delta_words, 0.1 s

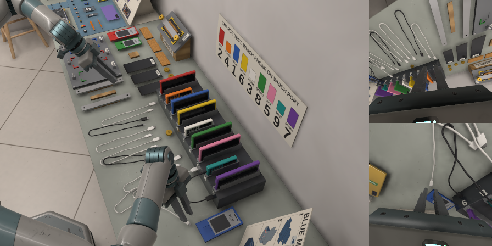R 3 1063 522, 30 93 -23, 59 0 81, 21. L -286 910 1039, 52 85 8, -15 0 99, 24. Base. Camera 1122, 0 75 66, 100 0 0

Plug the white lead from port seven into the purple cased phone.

R left 3 down 14 away 2 tipnear 7 ccw 1 tipright 10 L right 0 B500500500
